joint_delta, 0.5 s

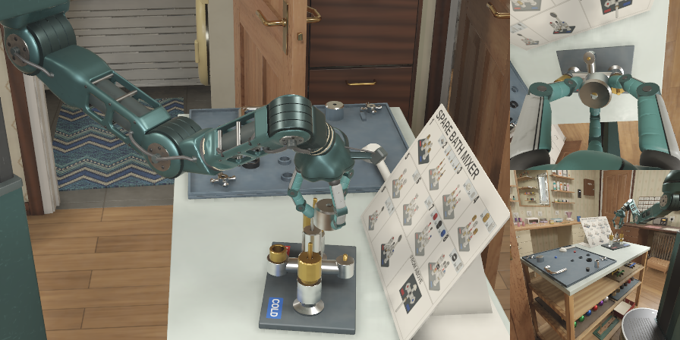R joints 82 62 61 53 -107 120, 266 -545 194, 18 2 -98, -98 -4 -18, 45, tips 0 -30 152, 28 16 152, -26 15 152. Torso joints 607. Base. Camera -717 -1299 956, 64 60 -48, 68 -73 -1

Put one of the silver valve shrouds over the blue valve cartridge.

R557482522543453443485t500510497i488492495m513492495 B500500500
